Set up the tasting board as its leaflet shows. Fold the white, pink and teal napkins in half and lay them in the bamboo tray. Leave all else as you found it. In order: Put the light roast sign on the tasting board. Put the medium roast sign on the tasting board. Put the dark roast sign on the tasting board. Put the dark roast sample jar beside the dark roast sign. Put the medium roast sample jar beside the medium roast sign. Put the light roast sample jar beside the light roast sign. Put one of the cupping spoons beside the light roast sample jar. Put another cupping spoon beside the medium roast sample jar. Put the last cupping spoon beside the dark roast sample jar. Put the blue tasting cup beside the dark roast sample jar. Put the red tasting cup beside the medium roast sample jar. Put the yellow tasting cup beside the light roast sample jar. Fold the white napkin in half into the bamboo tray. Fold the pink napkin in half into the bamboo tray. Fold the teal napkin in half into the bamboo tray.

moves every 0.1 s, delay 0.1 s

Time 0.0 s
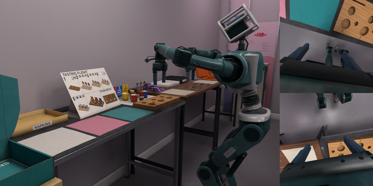C511 R599565704500600500447500415110e657519750 L532558624500600500552500585110e552514553

hold
B501501500
B503503500
B506507500
B509511500
B512515500
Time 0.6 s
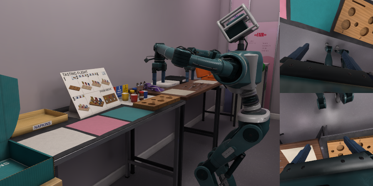C511 R597565704500600500447500415110e655519749 L530558623500600500552500585110e550514552

B515517500
B518520500
B520523499
B522527499
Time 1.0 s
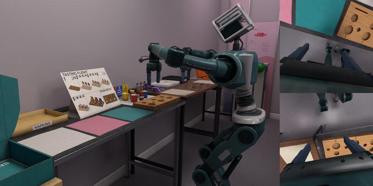C511 R588565701500600500447500415110e646519747 L521558620500600500552500585110e541514549

B524529500
B526531500
B528533500
B530535499
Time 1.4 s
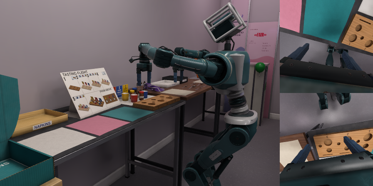C511 R572565696500600500447500415110e631519741 L505558615500600500552500585110e526514544

B531536499
B531537500
B532538500
B532538500
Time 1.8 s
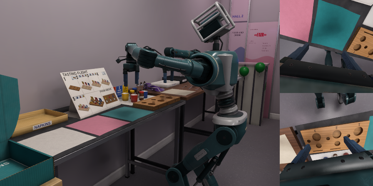C511 R553565689500600500447500415110e611519735 L485558609500600500552500585110e506514538

B532538499
B532538499
B533538500
B532538500
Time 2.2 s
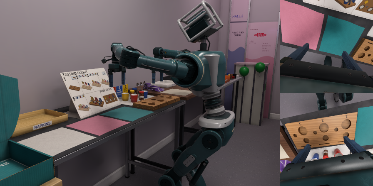C511 R532565683500600500447500415110e591519728 L465558602500600500552500585110e485514531

B530536500
B529534499
B527532499
B526531500
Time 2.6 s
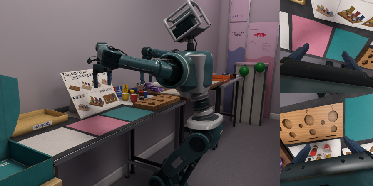C511 R512565676500600500447500415110e571519722 L445558596500600500552500585110e465514525

B524528500
B523526500
B520523500
B517520500
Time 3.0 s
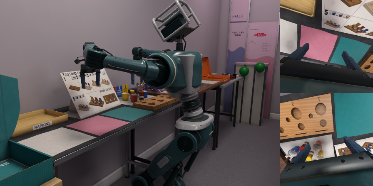C511 R496565671500600500446500416110e555519717 L429558591500600500552500585110e449514520

B514517499
B511514499
B509510500
B506506500
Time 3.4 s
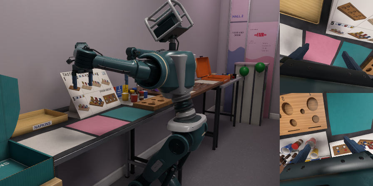C511 R487565668500600500446500416110e546519714 L419558588500600500553500585110e439514517

B503503500
hold
hold
hold
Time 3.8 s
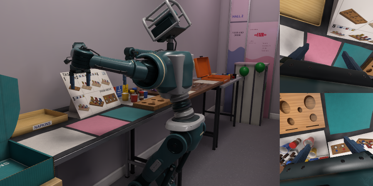C511 R484565668500600500446500416110e543519713 L417558588500600500553500585110e437514516

hold
R499500502500508500500
R499500505500516500497
R499500506500519500500
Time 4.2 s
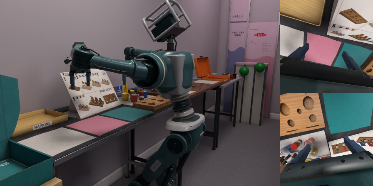C511 R484565668500600500440500420109e544519713 L417558588500600500553500585110e437514516

R499501507500519500500
R499501507500519500500
R499500507500518500495
R498500507500518500500
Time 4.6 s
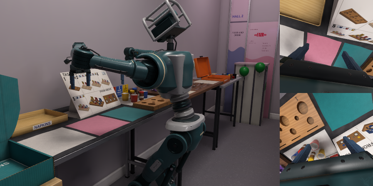C511 R484565671500600500419500441103e545520714 L417558588500600500553500585110e437514516

R498501508500519500500
R498501509500519500500
R499500509500519500495
R499500509500518500500
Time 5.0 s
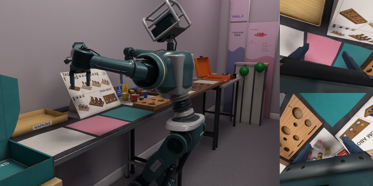C511 R483565675500600500406500467098e546520714 L417558588500600500553500585110e437514516

R498500509500518500497e503496500
R498501509500518500500
R498501509500518500497
R498500511500519500500
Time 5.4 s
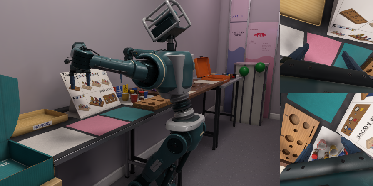C511 R482565679500600500400500494091e548519714 L417558588500600500553500585110e437515516

R498500511500519500497
R498501511500518500500
R498501511500518500497
R498501511500519500500
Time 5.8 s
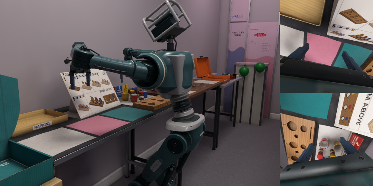C511 R482566684500600500403500522085e549519715 L417558588500600500553500585110e437514516

R498500511501519500497
R498500512501519500500
R497501512500518500496
R497501512500518500500
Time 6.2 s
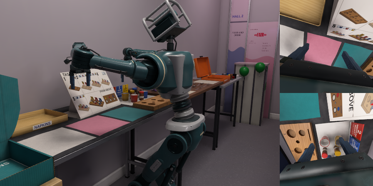C511 R481566689500600501413500549078e550519715 L417558588500600500553500585110e437514516

R498501512500519500497
R498500512500519500500e502496500
R497500513500519500496
R497500513500518500500
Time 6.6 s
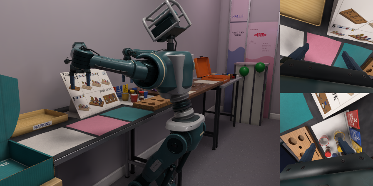C511 R480566694500600500431500572071e551519715 L417558588500600500553500585110e437514516

R498501513500518500496
R498501512500519500500
R498501512500519500497
R498501513500518500500
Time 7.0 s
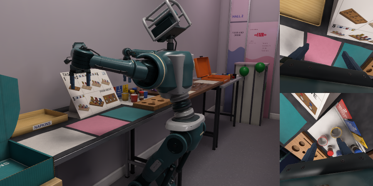C511 R479566700500600500454500589064e552519715 L417558588500600500553500585110e437514516

R497501513500518500496
R497501513500519500500
R498501512501519500496
R498501512501518500500
